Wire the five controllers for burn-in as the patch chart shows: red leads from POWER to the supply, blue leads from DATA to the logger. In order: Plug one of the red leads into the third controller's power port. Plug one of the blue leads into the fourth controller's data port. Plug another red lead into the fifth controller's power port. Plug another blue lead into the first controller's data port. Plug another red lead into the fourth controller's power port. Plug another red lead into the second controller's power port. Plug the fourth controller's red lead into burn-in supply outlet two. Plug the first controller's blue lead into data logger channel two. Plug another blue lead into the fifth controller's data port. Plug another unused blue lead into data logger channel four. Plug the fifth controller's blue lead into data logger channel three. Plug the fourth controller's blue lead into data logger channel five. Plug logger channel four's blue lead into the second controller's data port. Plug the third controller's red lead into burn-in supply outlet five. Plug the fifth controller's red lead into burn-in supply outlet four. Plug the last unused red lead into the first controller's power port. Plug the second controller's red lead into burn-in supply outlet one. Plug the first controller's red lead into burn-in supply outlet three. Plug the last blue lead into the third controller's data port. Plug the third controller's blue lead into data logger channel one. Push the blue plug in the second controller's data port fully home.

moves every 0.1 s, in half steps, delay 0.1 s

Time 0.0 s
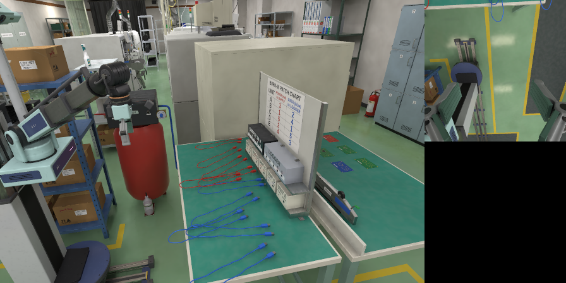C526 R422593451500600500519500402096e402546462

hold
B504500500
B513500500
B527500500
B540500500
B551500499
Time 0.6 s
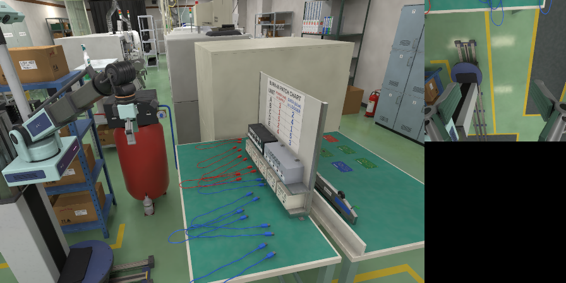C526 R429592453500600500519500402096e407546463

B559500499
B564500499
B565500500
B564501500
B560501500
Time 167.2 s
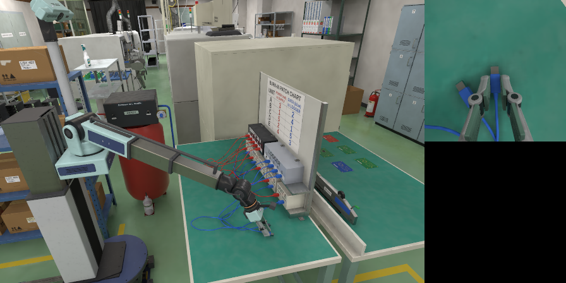C526 R552711454547587482466500406014e502657473

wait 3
R488470508
R476440519500498500500
R461412543500494500500
R456400568500490500500
R453398590500486500500
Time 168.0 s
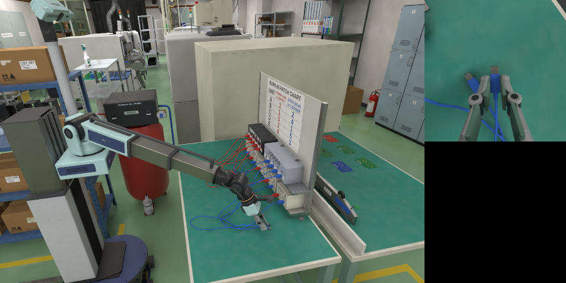C526 R547701459547587483468500405014e497647477

R452400602500484500500
R452402608500482500500
R458408614502480499500
R464418622502480499500
R471432632502480499500
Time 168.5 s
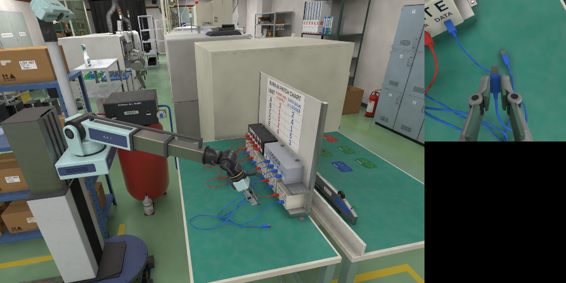C526 R539684477549587488478500403014e488634490

R482448640500482500500
R490460647500482500500
R495468649500482500500
R497474653501480502500
R497476653501480502500
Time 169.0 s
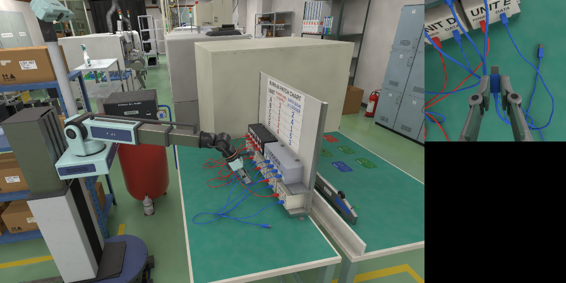C526 R536674504550586494490499401014e483624510

R497476653503480501500
R497474653502482499500
R500478651502482499500
R511498646500480500500
R526526634500480500500
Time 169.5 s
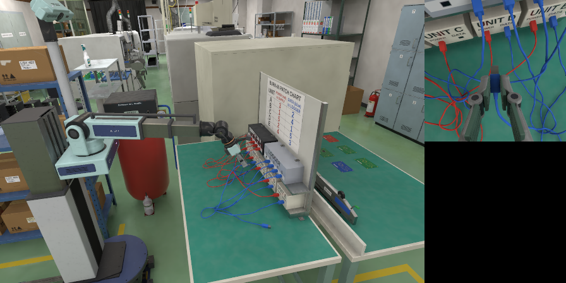C526 R535670536550587501503500400014e482620536

R543566601500480500500
R559596567502484499500
R569618537502486499500
R571626523502488499500
R566618517500488500500
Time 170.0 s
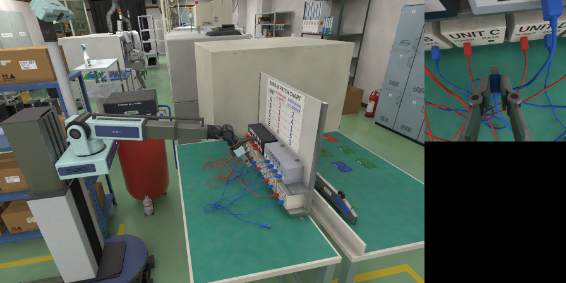C526 R546687550550587507514500401014e493635546

R555600513500490500500
R537566507
R520536504
hold
hold
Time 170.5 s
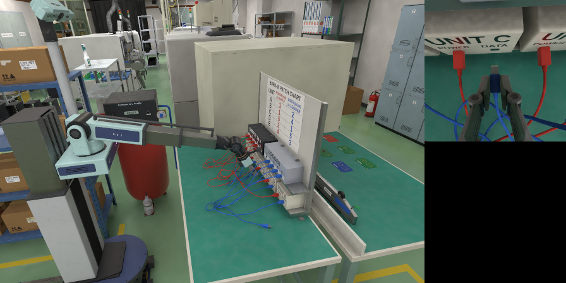C526 R553700552549587509519500402014e500646546

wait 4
R503500501
R514498502499498498500
R528496502498496496500
R538496504498494496500
R540498505
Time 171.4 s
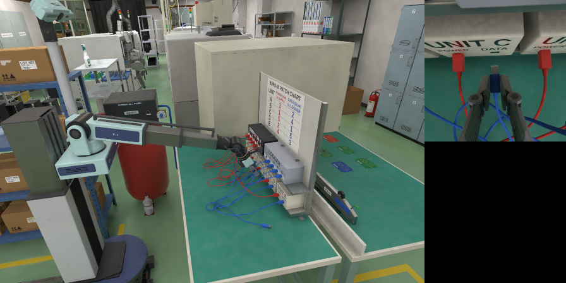C526 R554700552550586510519500402014e502646546

R541500507
R539500508
R534500506
R532502507
hold
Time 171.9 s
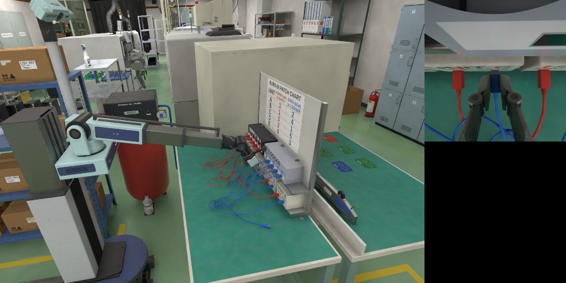C526 R561699553550586510521499402014e508646547

hold
R507502501
R498502501
R497502499
R497502499501500497500
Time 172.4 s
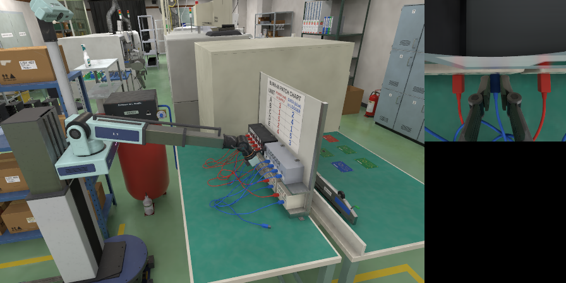C526 R562699553550586510521499402014e509646547

hold
hold
R498502501500500500510
hold
hold
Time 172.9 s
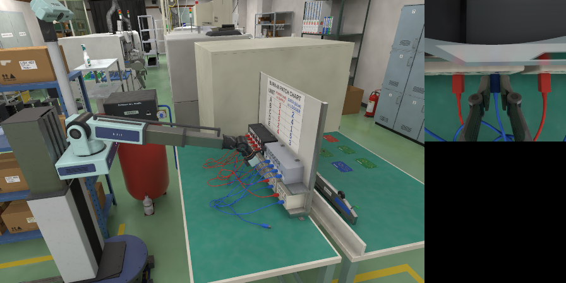C526 R562699553551586510521499402014e509646547

hold
hold
hold
R492484497
R475456494
R454424489500504500500
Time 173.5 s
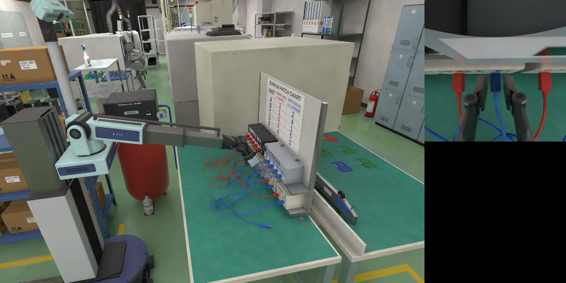C526 R561698553551586510521499402024e507645547

R439398485500510500500
R430382481500516500500
R426374476501520502500
R425382461501524502500
R430400434501526502500
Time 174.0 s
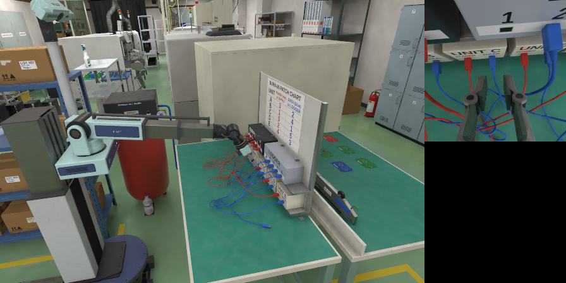C526 R549678550551586506513499401024e497630546

R442434404500526500500
R459472375500526500500
R474504359500524500500
R481522351501524502500
R484530350501524502500
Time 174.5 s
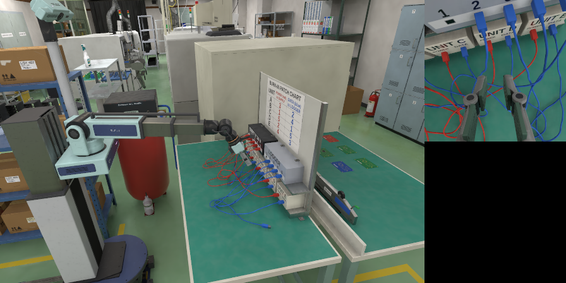C526 R540669529551586498496500400024e487619534

R484532350501524502500
R486534349500522500500
R486532349498522501500
R486536349498522501500
R492542351498522501500
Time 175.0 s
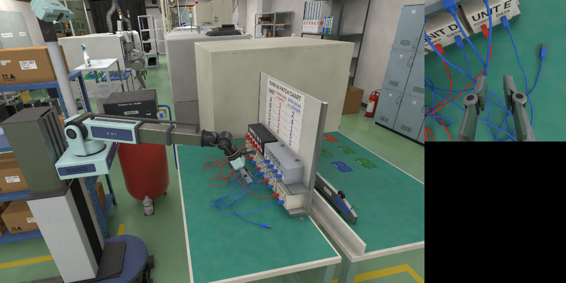C526 R538676498549586490480500402024e485625509

R500558358500520500500
R511572368500518500500
R520582386500516500500
R523582406500512500500
R520566432
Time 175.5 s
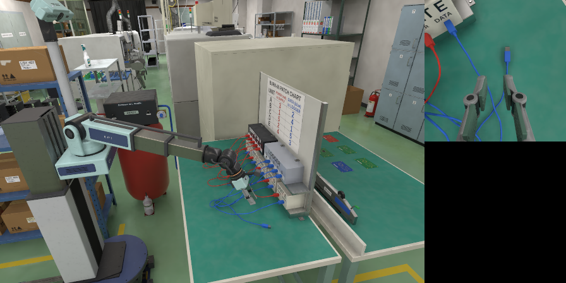C526 R539687475548586485469500405024e488634492

R512542461
R506520481498502501500
hold
hold
hold
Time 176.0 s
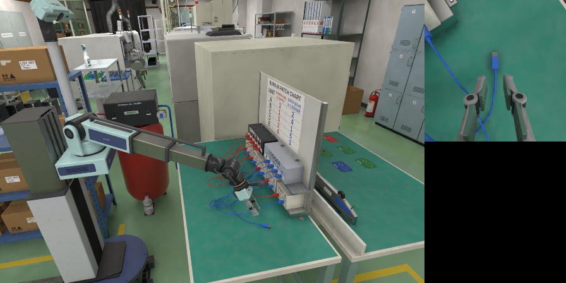C526 R541694468547587483467500406024e491641486

hold
R512522497500502500500
R525544492
R539568488502504499500
R544578485
R540574487
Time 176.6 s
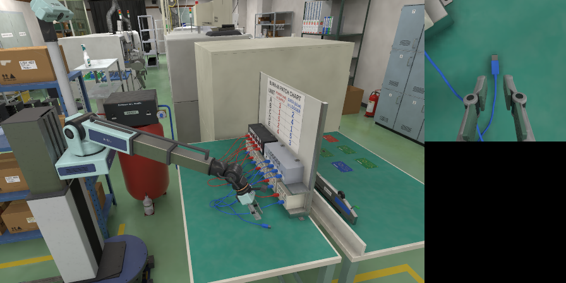C526 R545701467547587483466500406024e494646485

R534564488
R524544490
R515526495
R507514496
hold
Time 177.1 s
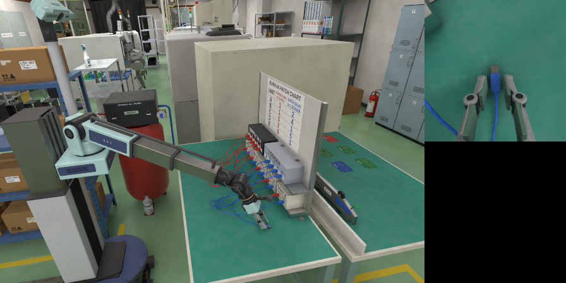C526 R551711465547587483465501406024e501656483

hold
R500500500500500500476
hold
hold
hold
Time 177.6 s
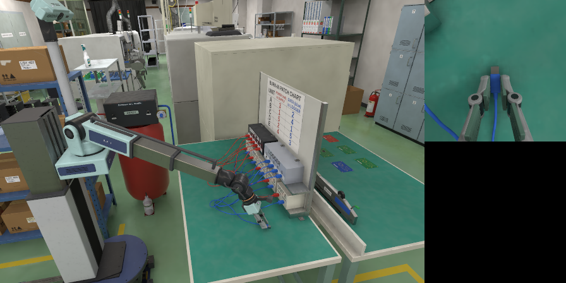C526 R551711465547586483465501406014e501657483

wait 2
R487468506
R475436517500498500500
R462400536500492500500
R456382555501486502500
R455372571501480502500
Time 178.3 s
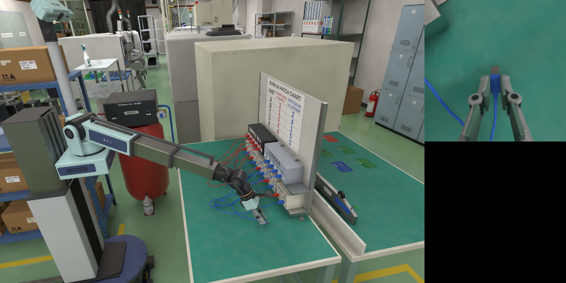C526 R548704467547586483466501406014e498650484

R458372583500476500500
R465380597500474500500
R477392612500474500500
R493410626500474500500
R506428640500474500500
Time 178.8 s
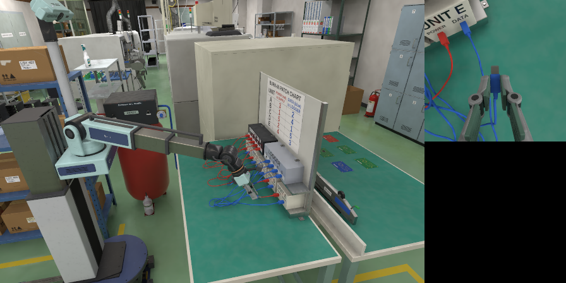C526 R540680483549587490480500402014e489629495

R514442647500474500500
R520450650500474500500
R522452654500474500500
R522454654500474500500
R524454653500474500500
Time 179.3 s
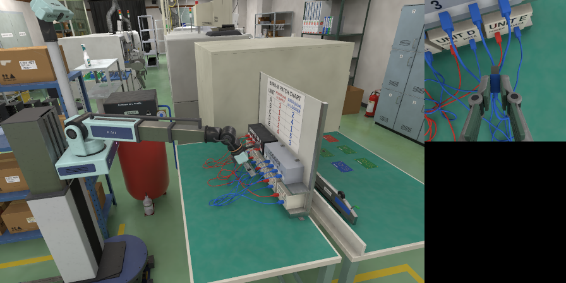C526 R542668510550587498497500400014e490618515

R525458652500474500500
R533480646503474501500
R543504635502478499500
R550536598502484499500
R550558560500490500500
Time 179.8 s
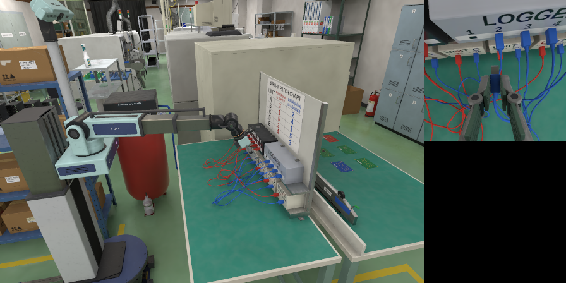C526 R548662539549587507514500401014e495613536

R536554527
hold
hold
R503504501
hold
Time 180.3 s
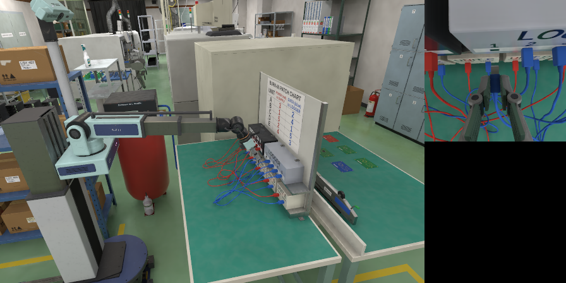C526 R554670547549587509518500402014e501620542

hold
hold
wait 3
R513494500502496499500
R525490501501494497500
R535492503
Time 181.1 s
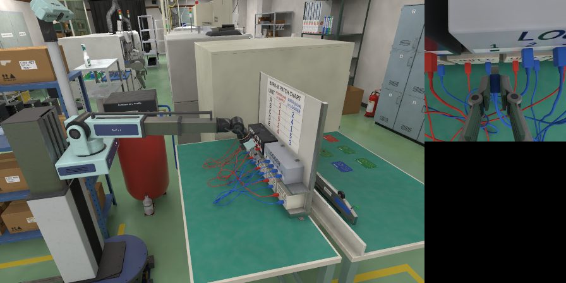C526 R555670547549587510519500402014e503620541

R538494504
R539498508
R539498508
R535500507
R531500505
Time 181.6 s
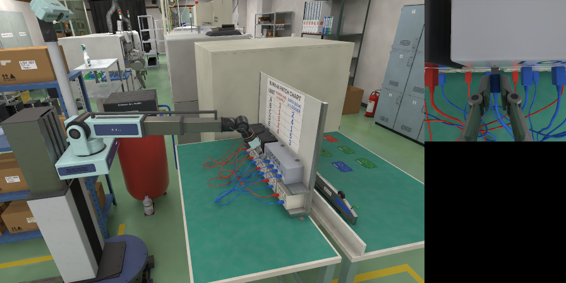C526 R562669548549587511521500402014e510619542

R524500504
hold
R504500500
R497502499
hold
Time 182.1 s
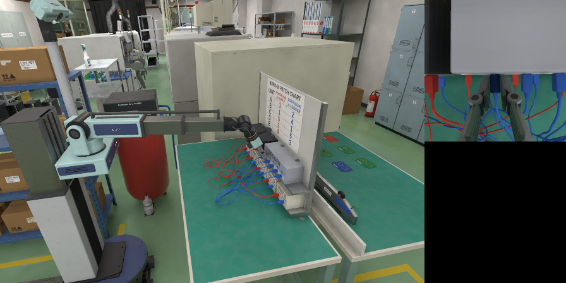C526 R563669548548587510521500402014e511619542

R496500500
R497500499
hold
hold
R497500499500500500510
hold
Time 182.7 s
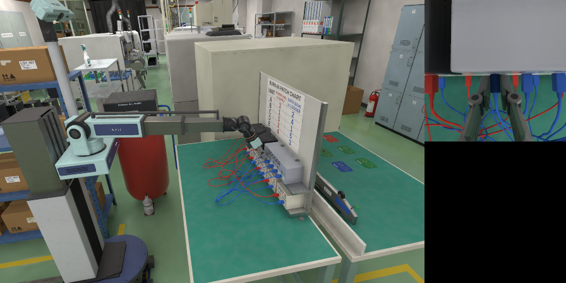C526 R563669548550586510521500402014e510619542

hold
hold
R489488501
R471464501
R446452513503500492476
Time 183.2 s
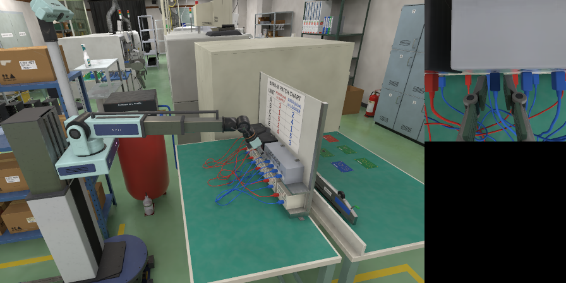C526 R561668548550586510521500402024e508618542

R416460534504500480500
R397484559506502471500
R387506575506502466500
R389524583507502465500
R394536588507502465500
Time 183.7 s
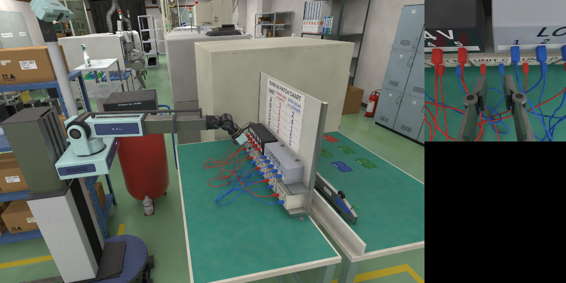C526 R546664556561578512520500402024e489618547

R397546590507502465500
R401552593507502465500
R426562590507500468500
R469574582507500472500
R522584567504500480500
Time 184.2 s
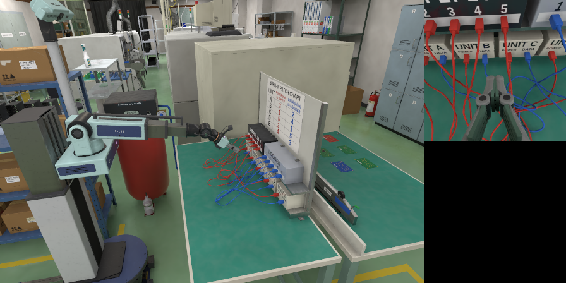C526 R527673573578561515519500402000e460633560

R567588550
R590582534
R592570524
R572552516
R545532509
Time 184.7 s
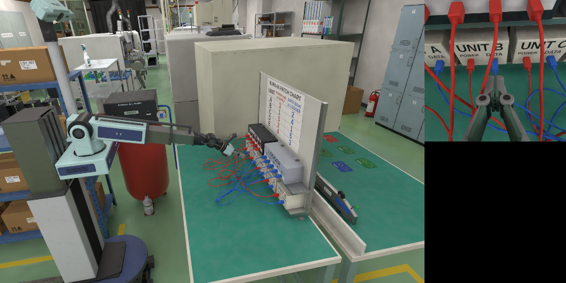C526 R540689582582556515518500402000e468650568

hold
hold
hold
hold
R514510502
R527518505
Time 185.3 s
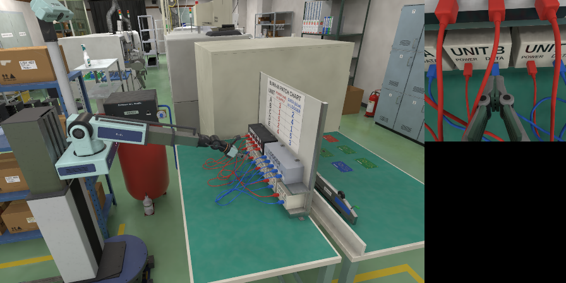C526 R544692583581556515519500402000e474654569

R537526507
R539526508500500500524
R528520507
R517512503
hold
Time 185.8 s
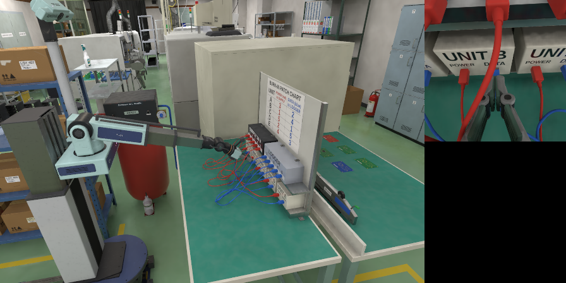C526 R550696584581556515519500402008e479657571

hold
R500500500
R503502501
R517510503
R529520506
R532522507
